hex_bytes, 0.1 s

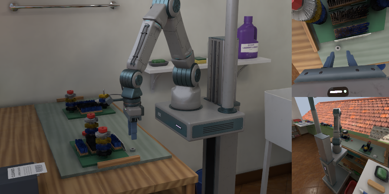R -60 505 1308, 0 100 1, -27 -1 96, 39. Base. Camera 1465, 0 26 97, 100 2 0

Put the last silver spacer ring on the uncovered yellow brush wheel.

80A7F5818800800800A66800800800
